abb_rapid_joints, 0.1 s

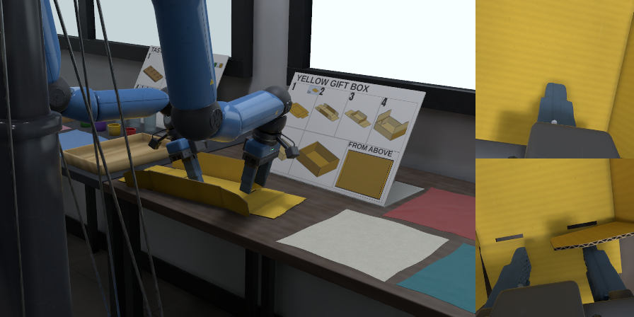R joints -5 4 88 15 -91 -88, 454 -128 39, -1 26 -97, 100 5 0, 59. L joints -18 0 87 21 -80 -72, 421 24 19, 2 -38 -93, -100 -6 0, 0. Torso joints 757. Base. Camera -770 -973 553, 77 56 -29, 59 -81 1
T_ROB_R: MoveAbsJ [-4.5,3.8,87.9,15.0,-91.3,-88.0], vmax, fine, tool0;
T_ROB_R: g_MoveTo 58.8;
T_ROB_L: MoveAbsJ [-17.7,0.4,86.6,21.0,-79.5,-71.5], vmax, fine, tool0;
T_ROB_L: g_MoveTo 0.0;
Set_torso [756.8];
Set_base [0.0,0.0,0.0];

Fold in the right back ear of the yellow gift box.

T_ROB_R: MoveAbsJ [-7.8,4.0,87.6,15.1,-90.5,-84.9], vmax, fine, tool0;
T_ROB_L: MoveAbsJ [-17.8,0.8,84.6,21.0,-78.1,-72.0], vmax, fine, tool0;
Set_base [-0.2,0.0,0.0];
